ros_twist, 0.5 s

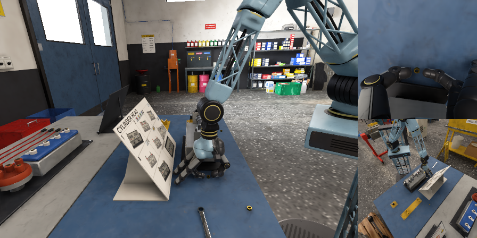R 453 403 4, 0 0 -100, 71 70 0, 24, tips 0 -25 158, 30 125 157, 0 22 160, -30 125 157. Base. Camera 149 944 465, 60 -73 -33, -78 -62 -3

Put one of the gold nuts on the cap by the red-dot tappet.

twist: {linear: {x: 0.000, y: 0.000, z: -0.001}, angular: {x: 0.00, y: 0.00, z: 0.00}}
gripper: {position: 0.014}
thumb: {thumb_x: 0.000, thumb_y: 0.011, thumb_z: 0.000}
index: {index_x: 0.000, index_y: 0.000, index_z: 0.000}
middle: {middle_x: 0.000, middle_y: -0.011, middle_z: -0.001}
ring: {ring_x: 0.000, ring_y: 0.000, ring_z: 0.000}
cmd_vel: {linear: {x: 0.000, y: 0.000}, angular: {z: 0.000}}
